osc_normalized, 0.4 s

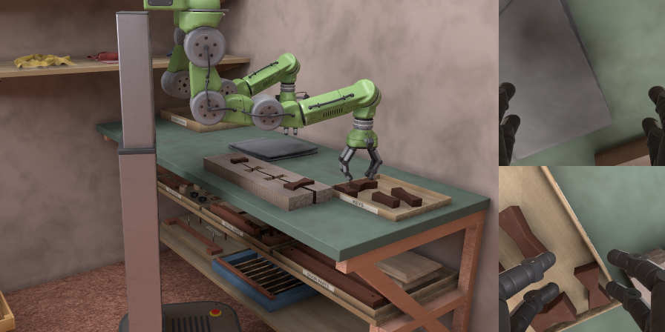R 563 -205 918, -1 0 -100, -100 6 1, 50, tips 18 -33 146, 18 33 147, -18 33 147, -18 -33 147. L 460 337 948, 0 0 -100, 0 -100 0, 126, tips 18 74 147, 18 -74 147, -18 -74 147, -18 74 147. Base. Camera -53 -1697 1425, 17 94 -29, 99 -17 1

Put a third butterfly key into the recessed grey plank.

[0.326, -0.129, -0.024, 0.001, 0.005, 0.434, 0.20, 0.000, 0.000, 0.000, 0.000, 0.000, 0.000, 0.000, 0.000, 0.000, 0.000, 0.000, 0.000, 0.000, 0.000, 0.000, 0.000, 0.000, 0.000, -1.00, 0.000, 0.000, 0.000, 0.000, 0.000, 0.000, 0.000, 0.000, 0.000, 0.000, 0.000, 0.000, 0.000, 0.000, 0.000]
